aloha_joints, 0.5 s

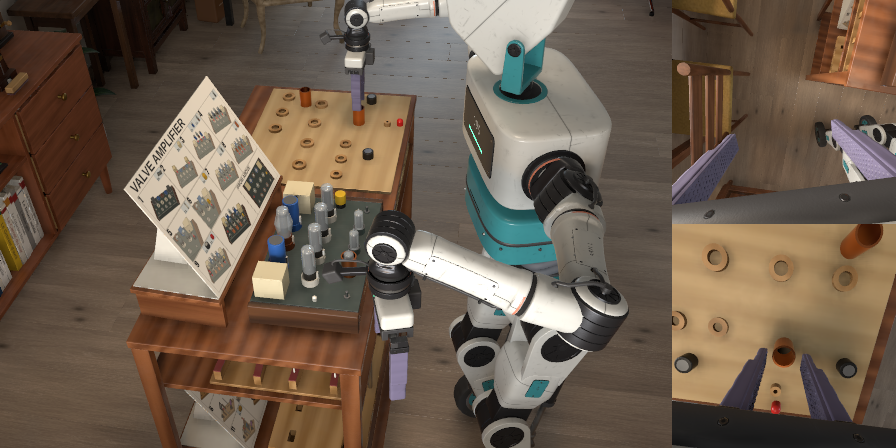R joints 80 102 -86 95 91 -84 10, 300 -608 81, 0 0 -100, -30 -95 0, 46. L joints 122 76 -101 99 -79 109 -156, 400 441 248, 0 0 -100, 0 -100 0, 128. Torso joints 396. Base. Camera 546 1246 1233, -7 -76 -65, -99 12 -4
[2.126, 1.324, -1.761, 1.719, -1.381, 1.895, -2.726, 1.00, 1.400, 1.781, -1.504, 1.651, 1.596, -1.463, 0.175, 0.36, 0.396, 0.000, 0.000, 0.000]

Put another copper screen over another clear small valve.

[2.126, 1.324, -1.761, 1.719, -1.381, 1.895, -2.726, 1.00, 1.341, 1.758, -1.585, 1.635, 1.596, -1.326, 0.179, 0.36, 0.396, 0.000, 0.000, 0.000]
